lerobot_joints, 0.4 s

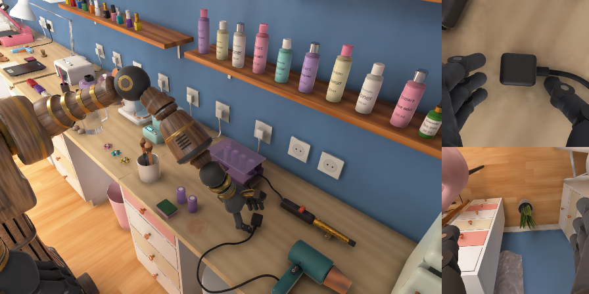R joints 111 -22 5 9 -114 -66, 666 29 319, 0 0 -100, 0 100 0, 126, tips 0 -75 145, 23 74 147, 0 74 147, -23 74 147. L joints -50 139 80 -84 27 -37, 654 627 36, 40 40 -82, 41 -88 -23, 66, tips 0 43 145, 23 -41 147, 0 -41 147, -23 -41 147. Torso joints 559. Camera 1001 78 798, -54 59 -60, 73 69 3
{"right_j1.pos": 111.3, "right_j2.pos": -22.2, "right_j3.pos": 4.5, "right_j4.pos": 8.6, "right_j5.pos": -114.1, "right_j6.pos": -65.6, "right_grip.pos": 100, "right_thumb_x.pos": 0.0, "right_thumb_y.pos": -75.3, "right_thumb_z.pos": 145.1, "right_index_x.pos": 23.0, "right_index_y.pos": 73.6, "right_index_z.pos": 146.7, "right_middle_x.pos": 0.0, "right_middle_y.pos": 73.6, "right_middle_z.pos": 146.7, "right_ring_x.pos": -23.0, "right_ring_y.pos": 73.6, "right_ring_z.pos": 146.7, "left_j1.pos": -50.2, "left_j2.pos": 138.6, "left_j3.pos": 80.3, "left_j4.pos": -84.4, "left_j5.pos": 26.6, "left_j6.pos": -36.6, "left_grip.pos": 52, "left_thumb_x.pos": 0.0, "left_thumb_y.pos": 42.7, "left_thumb_z.pos": 145.2, "left_index_x.pos": 23.0, "left_index_y.pos": -40.6, "left_index_z.pos": 146.7, "left_middle_x.pos": 0.0, "left_middle_y.pos": -40.6, "left_middle_z.pos": 146.7, "left_ring_x.pos": -23.0, "left_ring_y.pos": -40.6, "left_ring_z.pos": 146.7, "t1.pos": 559.2}

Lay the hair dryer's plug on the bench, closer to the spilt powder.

{"right_j1.pos": 111.5, "right_j2.pos": -22.2, "right_j3.pos": 4.1, "right_j4.pos": 8.7, "right_j5.pos": -113.9, "right_j6.pos": -65.6, "right_grip.pos": 100, "right_thumb_x.pos": 0.0, "right_thumb_y.pos": -75.3, "right_thumb_z.pos": 145.1, "right_index_x.pos": 23.0, "right_index_y.pos": 73.6, "right_index_z.pos": 146.8, "right_middle_x.pos": 0.0, "right_middle_y.pos": 73.6, "right_middle_z.pos": 146.8, "right_ring_x.pos": -23.0, "right_ring_y.pos": 73.6, "right_ring_z.pos": 146.8, "left_j1.pos": -51.1, "left_j2.pos": 138.7, "left_j3.pos": 79.4, "left_j4.pos": -83.8, "left_j5.pos": 26.0, "left_j6.pos": -37.0, "left_grip.pos": 53, "left_thumb_x.pos": 0.0, "left_thumb_y.pos": 42.6, "left_thumb_z.pos": 145.2, "left_index_x.pos": 23.0, "left_index_y.pos": -41.0, "left_index_z.pos": 146.7, "left_middle_x.pos": 0.0, "left_middle_y.pos": -41.0, "left_middle_z.pos": 146.7, "left_ring_x.pos": -23.0, "left_ring_y.pos": -41.0, "left_ring_z.pos": 146.7, "t1.pos": 559.2}
